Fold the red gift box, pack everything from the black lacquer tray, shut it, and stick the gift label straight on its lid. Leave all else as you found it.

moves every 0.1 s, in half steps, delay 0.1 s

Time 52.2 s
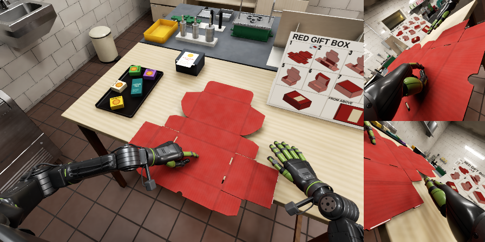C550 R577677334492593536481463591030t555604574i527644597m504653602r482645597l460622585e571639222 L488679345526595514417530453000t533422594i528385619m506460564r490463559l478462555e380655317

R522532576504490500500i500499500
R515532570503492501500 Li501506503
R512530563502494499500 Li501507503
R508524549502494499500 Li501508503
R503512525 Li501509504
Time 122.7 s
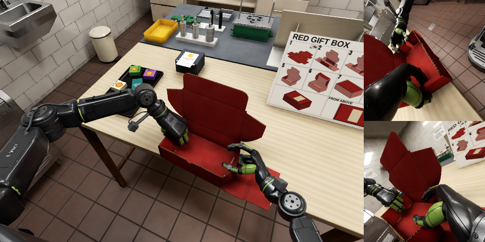C550 R529658338412528537535487593049t524517625i523580625m509581625r490541565l478539558e568643223 L484667363496599517414488549030t515479624i522433624m506435622r489450565l479459552e397613344

Lm500501500
L500502500
hold
Li500501499m500501499
Lt500495500i501495501m500496502r501509501l500502508
Li501495502
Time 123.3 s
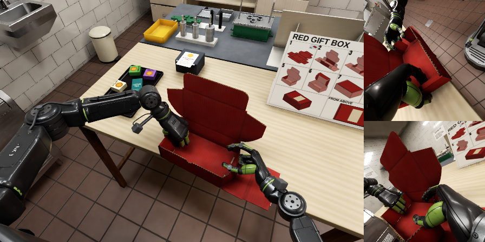C550 R529658338412528537535487593049t524517625i523580625m509581625r490541565l478539558e568643223 L484669363490598518414483548029t515479624i522434624m506435623r489450565l479459552e400613344

L498500501i501494502
L496500502t500495499i500501500m500502499
L496500502t501484496i499508498m500509497r500500498l500499498
L496500502t502471490i499514496m500513495r500500497l501500497
L495500503t503470489i499513496m500512495
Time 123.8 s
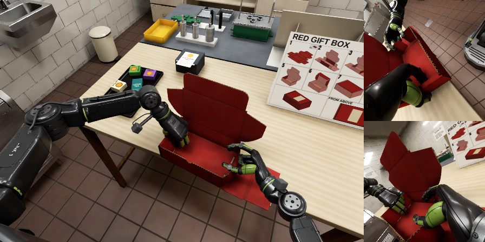C550 R529658338412528537535487593049t524517625i523580625m509581625r490541565l478539558e568643223 L484669363490598518414482549027t515475624i523431625m506434624r490458567l479461559e399613344

Lt503471489i499510497m500509497r500500497l501499497
Lt503473490i499506499m500506499r500500497
Lt503473490
Lt503473489i500503500r500500497l500500498
Lm499504499
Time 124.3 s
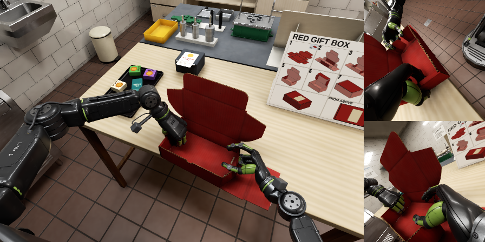C550 R529658338412529537535487593049t524517625i523580625m509581625r490541565l478539558e568643223 L483669364489598519415481549007t516467623i522445621m506446620r490457565l479459556e399613344

Li500503499r500500497l500500498
Lr500500497l500500498
hold
Lt502476490i500501500m500501499r500500497l500500498
L505502497t502479492i500499500m501500500r500500497
L504510498t502481493i500498501m500499500l500500498
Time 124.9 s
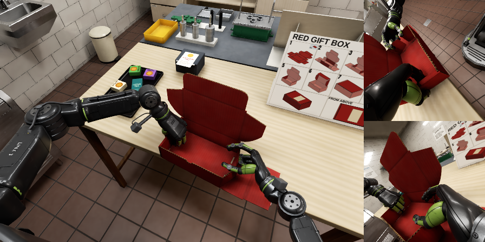C550 R529658338412529537535487593049t524517625i523580625m509581625r490541565l478539558e568643223 L483670364488598519415481549005t516467623i522446622m505447620r490455563l479458555e399613344

L501514497t501483494i500497501m500499501r500500497
L501518497t501484494m500498501l500500498
L501518497t501485495l500500498
L499516498
Lt501485495i500499500r500501499l500500499
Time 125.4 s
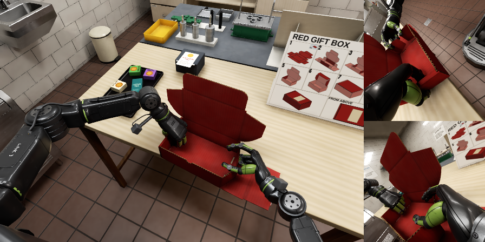C550 R529658338412528537535487593048t524517625i523580625m509581625r490541565l478539558e568643223 L483671364489598519415481549009t516468623i522443623m506445621r489454559l478458552e399613344

hold
Lt501485496m500499501l500501499
hold
Lt501487496i501498501r500501499
L499514498t501488497i501497502m500498501
L497516499497498499500t501490498i501496502l501500499
L497516499498498501500t501491498i501495502m500497501
L497518497i501494502r500501499
L497518497500498500500t500491498
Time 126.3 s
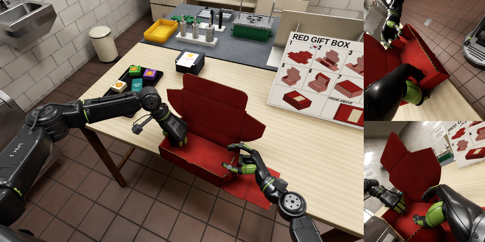C550 R529658338411528537535487593048t524517625i523580625m509581625r490541565l478539558e568643223 L483671364489598519415481549011t516469624i522444622m506442623r489455558l478458551e400614344

Lt500492498
hold
Lm500499500
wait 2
L497510499t500494499i501492503m500498501r500502500l501501501
L497502499497500497500t500500499i501489503m500494501r501503502l500500502
L497488499495500494500t500507501i501485504m500489502r501504505l501503505
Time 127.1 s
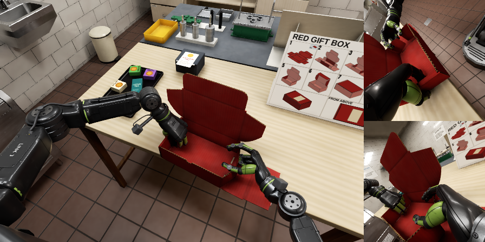C550 R529658338411528537535487593048t524517625i523580625m509581625r490541565l478539558e568643223 L483671364489598519415481549013t515470624i522444622m506440624r489455559l478458551e400614344

L496472500493500490500t500508500i501485503m500489501r500503504l501502507
L493452503491500486500t500508501i501488502r500501503l501502506
L490440507487500482500t500504500i501495500r500501503l500501504
L484432514484498481500i500499500l500501502
L479432516483498482500r500503502e476486500
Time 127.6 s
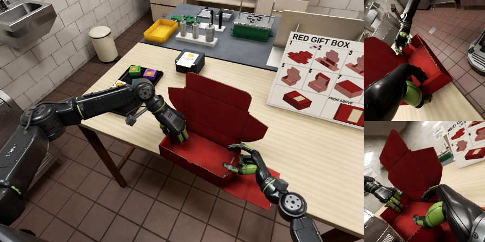C550 R530658338412528537535487593049t524517625i523580625m509581625r490541565l478539558e568643223 L483660363500599510414495551037t515479624i524427626m506428625r490458566l479461559e396613344

L476446520485500487500r500502501
L472464526490500493500r500501500
L482482517496500495500
L492494506
hold
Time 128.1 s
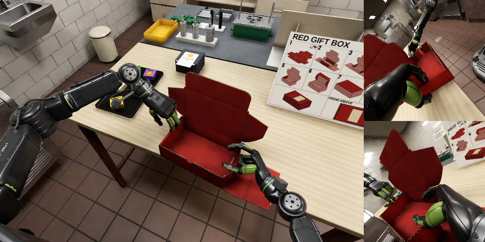C550 R530658338412528537535487593049t523517625i523580625m509581625r490541565l478539558e568643223 L478650368509600501414507551037t515479624i524427626m506427625r490460567l479461560e391610343

hold
hold
Li500501499
hold
L500500500
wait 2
L500512500i500501500
L499522498i501501501
L499526498
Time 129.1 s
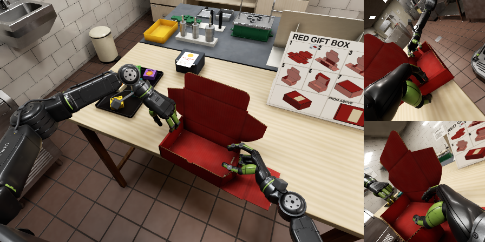C550 R529658338412528537535487593049t524517625i523580625m509581625r490541565l478539558e568643223 L478652368509600501414507551035t515479624i523429625m506428625r490460567l479461560e391611343

L500526500
L500536500i500498501m500499501
L497542499m501498501
L496544500i500496502m501497502
L496544502502502508500i500494502m501496502
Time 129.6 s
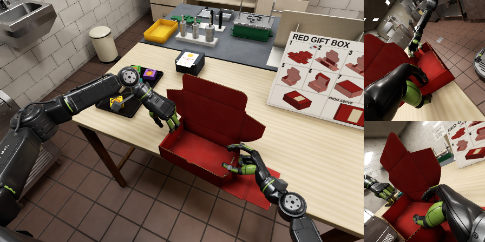C550 R529658338411528537535487593048t523517625i523580625m509581625r490541565l478539558e568643223 L478652368512599500414510550033t515479624i524432624m506431624r490460567l479461560e391613343

Lm501495502
Li501493502m500494502
Li501492503m500494503
Li501492503m500493503
R500518500 L496538502t500495500i501499502m500500502
R500496500 L498518501i500503501m500503501
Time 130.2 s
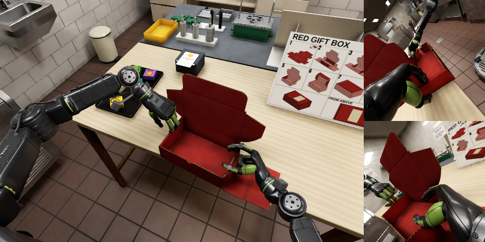C550 R529657338411528537535487593048t523517625i523580625m509581625r490541565l478539558e568643223 L478652368512599500415511551034t515479624i523431625m506429625r490460567l479461560e391613343

R502472499e516474492 L502494499t500495500i500504500
R512454488e521466484 L520482486502496508500t500496500i500505500m500505500
R522446472e519464469 L541474470502492508500t500496500i500506500m500505500e524474509
R539454447t500499500r500499501l501500501e516468449 L559480452502492508500t500496500i500505500m500505500
R552466432504500498500e510472436 L570492447502490508500t500496500i500506500m500505500
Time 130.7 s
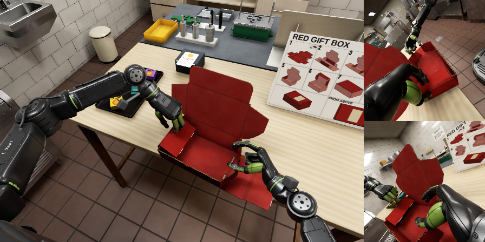C550 R533649334412528537536489593051t515514625i523580625m506580625r490541565l478539558e572637219 L484649364506600500412505548020t515472624i524437626m506436625r490460567l479461560e394610344

R548482438506496489500 L568514451500490509500t500496500i500506500m500505500
R535490457509494481500 L556532463499492507500t500496500i500504500m500505500
R523498474512494473500 L537558476t500496500i500506500m500505500
R514502483514492465500 L519576484t500496500i500506500m500505500
R511502486515492462500 L508598490t499497501i500505500m500505500
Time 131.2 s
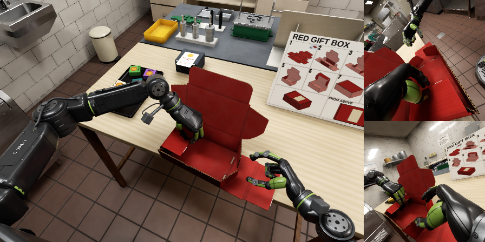C550 R544646321416540537529476592051t515514625i523580625m506580625r490540566l479539559e574631206 L499653354501600501409500542008t516467624i524445626m506443626r490460567l479461560e406610344

R500500504499500503500 L500502504500500500500t499497500i500501500m500501500
L504502509i500494500m500496500 B500500500
R501504513495502509500 Lt502496500i500493500
L501504506t501496500
Lt500498500
